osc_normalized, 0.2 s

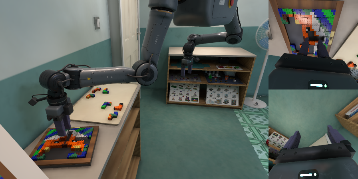R 266 -378 29, 0 0 -100, 0 100 0, 94. L 191 670 71, 0 0 -100, 63 -78 0, 31. Base. Camera -403 839 481, 67 -62 -40, -69 -72 -2

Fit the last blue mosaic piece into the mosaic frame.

[0.000, 0.000, 0.000, 0.000, 0.000, 0.000, -1.00, 0.136, -0.280, 0.020, 0.009, 0.000, -0.414, 0.33, 0.000, 0.000, 0.000]
